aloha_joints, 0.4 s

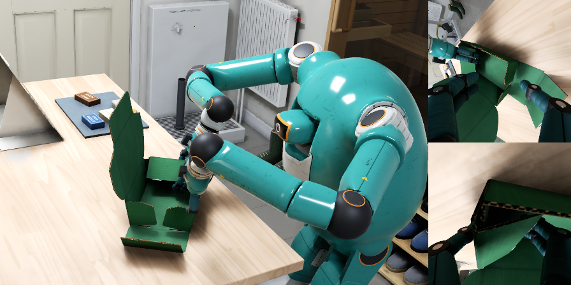R joints 73 39 -63 120 51 -103 3, 435 -72 36, 42 -7 -91, 10 99 -3, 70, tips 0 -44 144, 12 42 145, -12 43 145. L joints 64 69 -41 101 113 -76 -56, 457 166 138, -2 -62 -79, 15 78 -61, 70, tips 0 44 144, 12 -43 145, -12 -43 145. Torso joints 477. Base. Camera 761 1395 900, -25 -86 -44, -97 24 7
[1.118, 1.196, -0.717, 1.769, 1.979, -1.323, -0.975, 0.55, 0.000, 0.044, 0.144, 0.012, -0.043, 0.145, -0.012, -0.043, 0.145, 1.283, 0.682, -1.102, 2.101, 0.882, -1.792, 0.054, 0.55, 0.000, -0.044, 0.144, 0.012, 0.042, 0.145, -0.012, 0.043, 0.145, 0.477, 0.000, 0.000, 0.000]

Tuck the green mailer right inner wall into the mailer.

[0.952, 1.261, -0.605, 1.570, 2.244, -1.375, -1.314, 0.55, 0.000, 0.044, 0.145, 0.012, -0.042, 0.145, -0.012, -0.043, 0.145, 1.357, 0.654, -1.112, 1.948, 1.088, -1.751, 0.010, 0.55, 0.000, -0.044, 0.144, 0.012, 0.043, 0.146, -0.012, 0.043, 0.146, 0.477, 0.000, 0.000, 0.000]
